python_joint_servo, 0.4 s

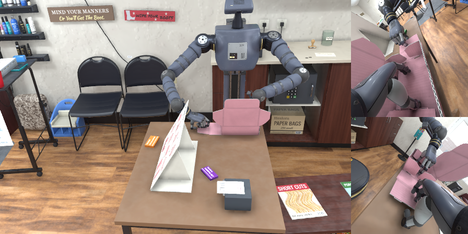R joints 45 46 -54 73 108 -71 -83, 526 -234 801, 0 17 -99, 0 99 17, 30, tips 16 16 107, 16 78 107, 6 43 74, -10 41 66, -21 39 60. L joints 64 27 -85 88 77 -46 -18, 523 -8 817, 2 -1 -100, -28 96 -1, 85, tips 16 2 124, 24 -97 125, 6 -98 125, -10 -40 66, -22 -39 59. Torso joints 690. Base. Camera 2164 -157 1828, -86 -12 -49, -10 99 -6
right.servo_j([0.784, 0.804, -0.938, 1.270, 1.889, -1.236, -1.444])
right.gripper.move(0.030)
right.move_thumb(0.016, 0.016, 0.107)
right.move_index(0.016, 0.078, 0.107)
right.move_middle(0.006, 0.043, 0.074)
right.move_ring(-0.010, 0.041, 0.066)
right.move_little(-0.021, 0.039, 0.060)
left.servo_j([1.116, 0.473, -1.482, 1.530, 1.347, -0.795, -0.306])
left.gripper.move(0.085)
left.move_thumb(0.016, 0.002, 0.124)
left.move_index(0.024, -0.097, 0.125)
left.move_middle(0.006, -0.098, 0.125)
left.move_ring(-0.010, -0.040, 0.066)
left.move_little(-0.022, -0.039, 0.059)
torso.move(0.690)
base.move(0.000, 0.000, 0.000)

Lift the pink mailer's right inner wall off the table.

right.servo_j([0.742, 0.784, -0.859, 1.238, 2.022, -1.268, -1.520])
right.move_index(0.015, 0.078, 0.107)
left.servo_j([1.102, 0.469, -1.490, 1.510, 1.354, -0.794, -0.320])
left.gripper.move(0.069)
left.move_thumb(0.018, -0.007, 0.125)
left.move_index(0.024, -0.097, 0.126)
left.move_middle(0.006, -0.089, 0.126)
left.move_little(-0.021, -0.039, 0.059)
torso.move(0.689)
